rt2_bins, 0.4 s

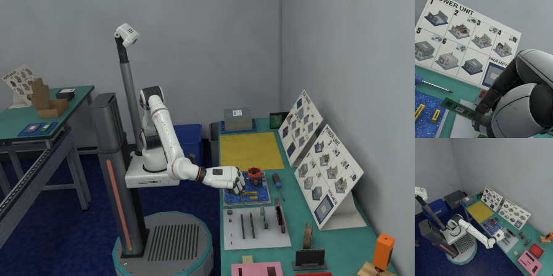R 506 -476 114, 43 20 -88, 90 -11 42, 0, tips 21 57 175, 23 76 177, 9 64 89, -14 60 80, -31 60 73. Base. Camera 492 -1769 1048, -7 89 -46, 100 3 -9

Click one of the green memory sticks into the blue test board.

0 129 214 132 126 130 127 255 128 128 128 128 128 128 128 128 128 128 128 128 128 128 128 128 128 128
